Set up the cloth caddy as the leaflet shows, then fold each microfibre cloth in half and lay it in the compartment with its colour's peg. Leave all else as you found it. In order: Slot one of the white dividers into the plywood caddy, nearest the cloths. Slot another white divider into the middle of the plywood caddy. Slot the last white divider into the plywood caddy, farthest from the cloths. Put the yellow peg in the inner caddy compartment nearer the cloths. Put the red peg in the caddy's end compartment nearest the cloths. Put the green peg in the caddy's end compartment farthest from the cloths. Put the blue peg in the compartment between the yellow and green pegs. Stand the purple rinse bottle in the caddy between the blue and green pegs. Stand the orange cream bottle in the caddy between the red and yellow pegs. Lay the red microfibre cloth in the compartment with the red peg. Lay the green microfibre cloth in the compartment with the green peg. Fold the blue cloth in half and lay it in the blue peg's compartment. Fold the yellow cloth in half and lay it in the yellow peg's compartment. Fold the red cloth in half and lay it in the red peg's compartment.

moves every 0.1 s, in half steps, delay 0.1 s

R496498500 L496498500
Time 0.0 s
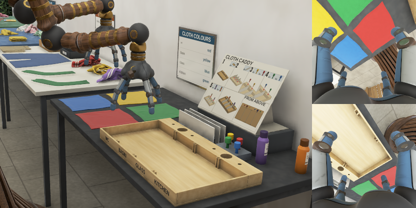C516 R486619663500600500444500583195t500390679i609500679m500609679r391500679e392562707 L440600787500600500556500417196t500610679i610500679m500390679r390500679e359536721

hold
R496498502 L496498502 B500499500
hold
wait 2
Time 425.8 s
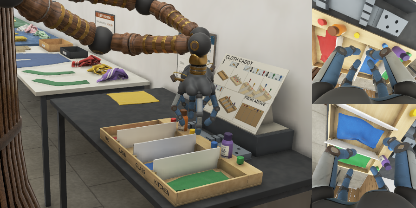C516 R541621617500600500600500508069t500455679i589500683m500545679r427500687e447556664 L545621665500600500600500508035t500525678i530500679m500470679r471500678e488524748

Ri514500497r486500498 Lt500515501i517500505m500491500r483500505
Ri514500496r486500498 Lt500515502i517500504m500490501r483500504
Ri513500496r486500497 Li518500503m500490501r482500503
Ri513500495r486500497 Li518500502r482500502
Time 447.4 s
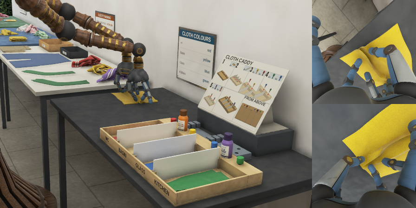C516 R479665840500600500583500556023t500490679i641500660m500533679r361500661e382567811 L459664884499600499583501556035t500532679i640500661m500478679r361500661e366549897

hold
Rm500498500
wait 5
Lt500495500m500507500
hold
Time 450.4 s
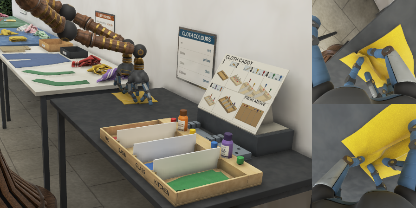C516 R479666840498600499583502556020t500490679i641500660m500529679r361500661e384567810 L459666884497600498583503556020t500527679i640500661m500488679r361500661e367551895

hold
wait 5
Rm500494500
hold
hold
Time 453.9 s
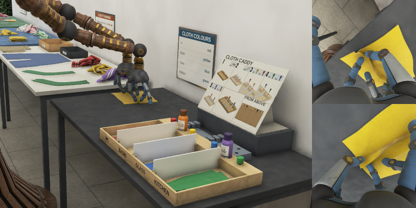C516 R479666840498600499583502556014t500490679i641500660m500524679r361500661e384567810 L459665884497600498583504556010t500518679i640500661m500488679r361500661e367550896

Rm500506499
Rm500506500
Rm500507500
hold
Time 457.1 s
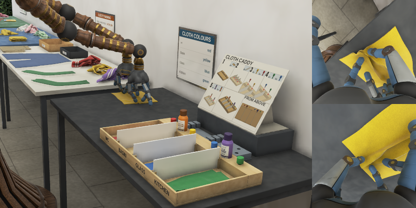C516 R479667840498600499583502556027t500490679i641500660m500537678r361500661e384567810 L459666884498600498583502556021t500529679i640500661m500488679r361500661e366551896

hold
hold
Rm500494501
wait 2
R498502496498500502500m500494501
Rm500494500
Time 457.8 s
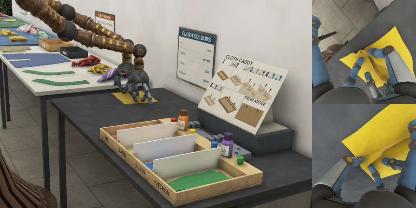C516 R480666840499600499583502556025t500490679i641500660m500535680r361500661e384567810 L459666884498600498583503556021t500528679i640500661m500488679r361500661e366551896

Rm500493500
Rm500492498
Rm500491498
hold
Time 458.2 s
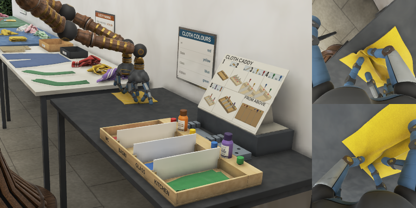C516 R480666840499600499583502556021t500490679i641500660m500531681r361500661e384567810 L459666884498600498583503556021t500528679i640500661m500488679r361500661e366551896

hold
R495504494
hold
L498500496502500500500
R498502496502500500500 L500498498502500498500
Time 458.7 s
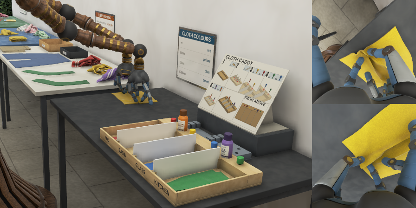C516 R480666840498600499583502556018t500490679i641500660m500528680r361500661e384567810 L459666884498600498583503556021t500528679i640500661m500488679r361500661e366551896

R500502498502500498500 L502496500502500496500
R504500498502500498500 L506496501502500498500
R506500499 L508496501502500500500
R508500499 L508498499
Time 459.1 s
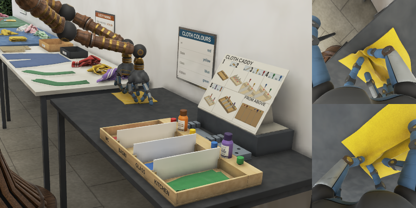C516 R480666840500600500583500556015t500490679i641500660m500525679r361500661e384567810 L461666885500600499583500556020t500527679i640500661m500488679r361500661e366551896

R508498501 L506498501
R504500500498500500500
R496498496500500500500 L496498496
R493498495
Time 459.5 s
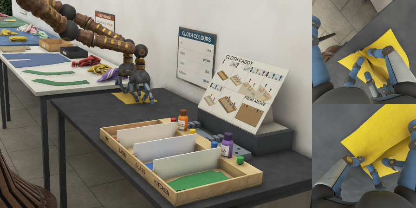C516 R482666841499600499583501556015t500490679i641500660m500524679r361500661e386567809 L462666885500600500583500556020t500527679i640500661m500488679r361500661e367551895

hold
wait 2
Lt500490500
hold
hold
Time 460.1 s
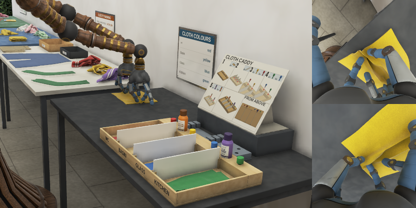C516 R481667841499600500583500556014t500491679i641500660m500524679r361500661e385567810 L461666885500600500583500556019t500526679i640500661m500488679r361500661e367551895

hold
hold
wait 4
Rm500494500
hold
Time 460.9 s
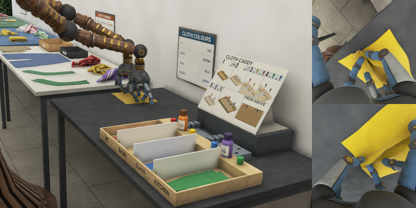C516 R481667841499600500583500556014t500491679i641500660m500524679r361500661e385567810 L461666885500600500583500556010t500518679i640500661m500488679r361500661e367551895

hold
Rm500495499
hold
hold
hold
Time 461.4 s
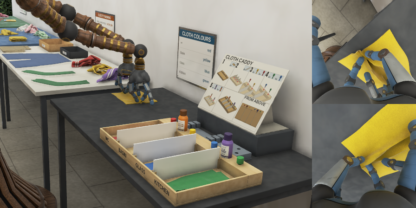C516 R481666841500600500583500556009t500490679i641500660m500519679r361500661e385567810 L461666885500600500583500556010t500518679i640500661m500488679r361500661e367551895

hold
hold
Rt500513492m500489495
hold
Rm500490495
Rm500490495
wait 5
Lt500483493m500512492
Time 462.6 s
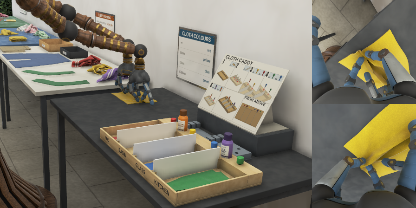C516 R481666841500600500583500556001t500496676i641500660m500516678r361500661e385567810 L461666885500600500583500556010t500518679i640500661m500488679r361500661e367551895

hold
Lt500483493m500511493
Lt500487493m500512492
hold
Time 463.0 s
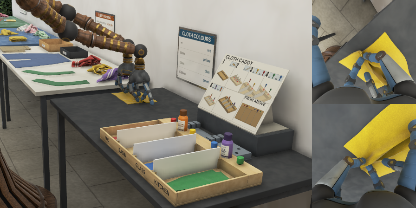C516 R481666841500600500583500556001t500496676i641500660m500516678r361500661e385567810 L461666885500600500583500556000t500509677i640500661m501490678r361500661e367551895

Lt500488493
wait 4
R498494496 L498494498
R498490496 L498490498500498500500
R498482498 L498482496
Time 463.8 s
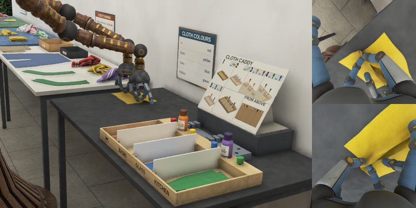C516 R481666841499600500583500556001t500496676i641500660m500516678r361500661e385567810 L461666885500600500583500556000t500508677i640500661m501489678r361500661e367551895

R498474498500498498500m500490495 L498476496500498500500
R498468498500496498500 L498468496500496500500
R496466496500496500500 L497464494500494500500
R496466496500492500500 L498464496500492500500
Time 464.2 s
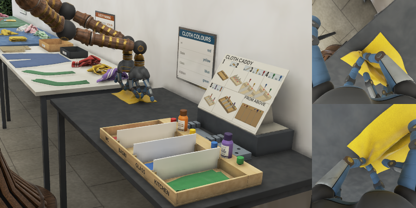C516 R481660841500600500581500558001t500496676i641500660m500516678r361500661e382566811 L461660885500600500581500558000t500508677i640500661m501489678r361500661e366549898

R496466496500488500500 L496464496500490500500
R496466496500484502500 L495464494500486500500e505482506
R495466494500482502500 L495466494500482500500
R495468494500480500500e501488508 L495466494500480500500
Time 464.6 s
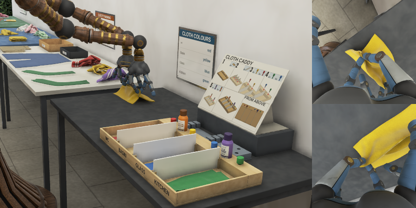C516 R480653841500600500575500566001t500496676i641500660m500516678r361500661e380565813 L461653884500600500575500566000t500508677i640500661m501489678r361500661e364544902

R493468495500480500500 L493468493500478502500
R492468497500480500500 L493468495500478502500
R493470495500480500500 L493468495500480500500
R495470494500478500500 L493470495500480500500
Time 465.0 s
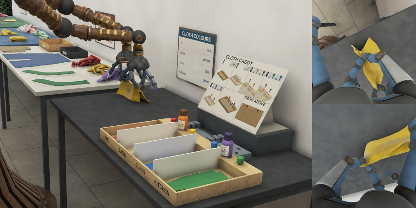C516 R479646840500600500564500577001t500496676i641500660m500516678r361500661e377564815 L459646884500600500563500577000t500508677i640500661m501489678r361500661e363541905

R495470494500478500500 L495472494500480500500
R493474495500482500500 L495474494500482500500e506488499
R493478495500486500500 L495476494500484502500
R496484496498490500500 L496482496500488502500m499514491
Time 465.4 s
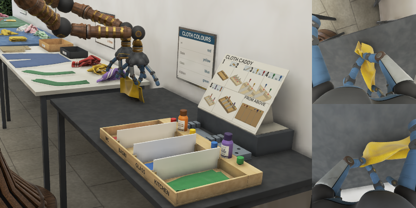C516 R478640840500600501551499586001t500496676i641500660m499516678r361500661e375563816 L459640883500600500551500586000t500508677i640500661m501489678r361500661e362538907

R498490496498494500500 L498490496500494500500
R500494496500496500500
hold
hold
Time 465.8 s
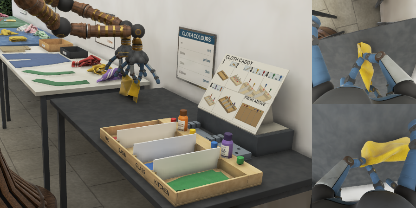C516 R478639839500600500547500588001t500496676i641500660m499516678r361500661e375563816 L458639883500600500547500588000t500508677i640500661m501489677r361500661e361537908

L498496496
L498496496500498500500
hold
hold
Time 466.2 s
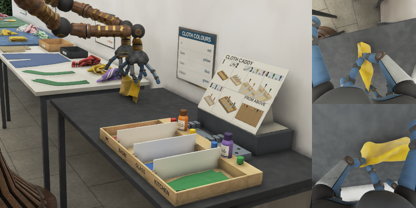C516 R478639839500600500547500588001t500496676i641500660m499516678r361500661e375563816 L458638883500600500547500588000t500508677i640500661m501489677r361500661e361537908

hold
hold
hold
hold
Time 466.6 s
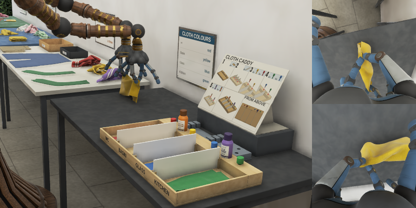C516 R478639839500600500547500588001t500496676i641500660m499516678r361500661e375563816 L458638883500600500547500588000t500508677i640500661m501489677r361500661e361537908

hold
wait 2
Lt500496497m499504498
Lt500510500m499493501
hold
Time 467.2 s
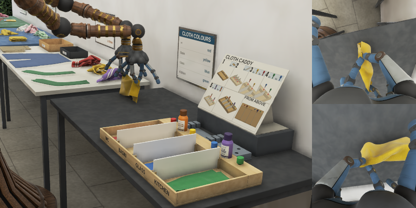C516 R478639839500600500547500588001t500496676i641500660m499516678r361500661e375563816 L458638883500600500547500588000t500508677i640500661m501489677r361500661e361537908

Lt500511500m500493501
Lt500511500m500493501
Lt500511499m500493500
Lt500512500m500493500
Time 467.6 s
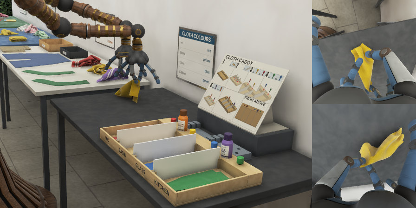C516 R478639839500600500547500588001t500496676i641500660m499516678r361500661e375563816 L458638883500600500547500588019t500520677i640500661m500482678r361500661e361537908

Lt500515501m500493500
Lt500518502m500493499
Lt500519502m500493499
Lt500520501m500493499
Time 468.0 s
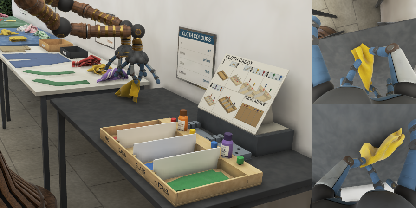C516 R478639839500600500547500588001t500496676i641500660m499516678r361500661e375563816 L458638883500600500547500588044t500538677i640500661m500474678r361500661e361537908

Lt500513501m500492500
Lm500490501
Lm500489501
Lt500501500m500489501e517482492
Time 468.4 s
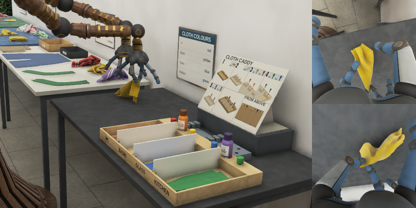C516 R478639839500600500547500588001t500496676i641500660m499516678r361500661e375563816 L458638883500600500547500588072t500556679i640500661m500465677r361500661e361537908

Lm500489501e520462494
Lm500488501e523458492
Lm500488501e525460488
Lm500491500e525460486
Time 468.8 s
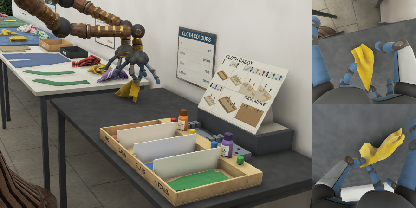C516 R478639839500600500547500588001t500496676i641500660m499516678r361500661e375563816 L458639883500600500547500588086t500557679i640500661m500452678r361500661e364529908

Le525462484
Le524466482
R498496498 L496496498500500498500m500499500
R498492496 L494494499498500496500
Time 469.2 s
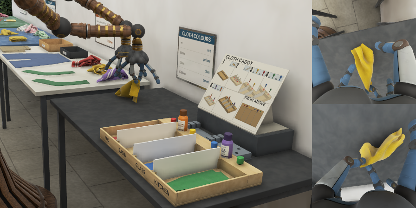C516 R478638839500600500547500588001t500496676i641500660m499516678r361500661e375563816 L458639883500600500547500588094t500557679i640500661m500443679r361500661e368519906

R497482494 L486492499495500492500
R497474492 L480488500493500487500
R495468490 L474486501490500481500
R495464488e509482509 L470484501490500479500
